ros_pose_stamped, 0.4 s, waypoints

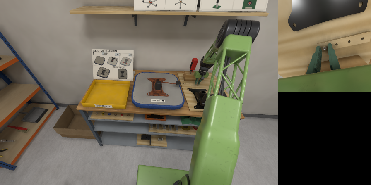R 948 -268 818, 0 0 -100, -5 100 0, 20. Base. Camera 22 204 1534, 72 8 -69, 11 -99 0
pose: {position: {x: 0.9484, y: -0.2680, z: 0.8179}, orientation: {x: -0.027, y: 1.000, z: 0.000, w: 0.001}}
gripper: {position: 0.0197}
base: {forward: 0.0000, left: 0.0000, turn_left: 0.000}

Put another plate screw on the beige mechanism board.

pose: {position: {x: 0.9475, y: -0.2355, z: 0.8460}, orientation: {x: -0.027, y: 1.000, z: 0.000, w: 0.001}}
base: {forward: 0.0000, left: 0.0001, turn_left: 0.000}
